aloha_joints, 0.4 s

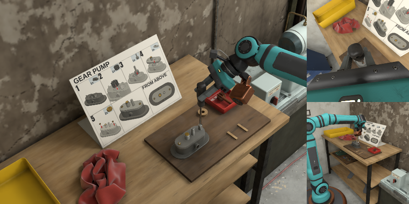R joints 17 -7 104 48 63 105, 688 -36 249, 56 52 -65, 69 -73 0, 33. Camera 241 895 1190, 42 -60 -69, -85 -52 -7
[0.294, -0.121, 1.811, 0.838, 1.095, 1.827, 0.30]

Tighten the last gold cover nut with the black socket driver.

[0.282, -0.061, 1.653, 0.856, 1.324, 1.751, 0.21]
